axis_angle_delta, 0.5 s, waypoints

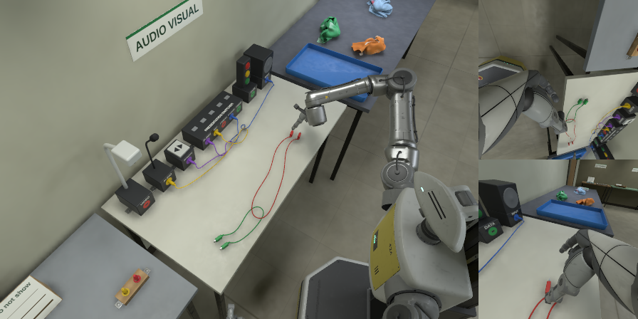R 463 -634 107, 44 -16 -88, -33 -94 0, 65, tips 10 -4 134, 16 107 135, 7 47 80, -11 43 71. L 562 272 158, 30 -95 -8, 3 -7 100, 11, tips 17 -31 122, 18 -71 123, 7 -47 80, -11 -44 71. Base. Camera 479 492 1206, 15 -59 -79, -97 -24 0

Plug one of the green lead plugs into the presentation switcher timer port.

right position: 3.3 10.6 -0.6; rotation: 0.10 -0.09 0.99 10.5; gripper: 3.7; thumb: 0.4 1.9 0.0; index: 0.0 -2.0 0.0; middle: 0.0 0.0 0.0; ring: 0.0 0.0 0.0
left position: 0.0 0.0 0.0; rotation: -0.68 -0.73 0.02 0.1; gripper: 1.2; thumb: 0.0 0.0 0.0; index: 0.0 0.1 0.0; middle: 0.0 0.0 0.0; ring: 0.0 0.0 0.0
base: 0.0 0.0 0.0
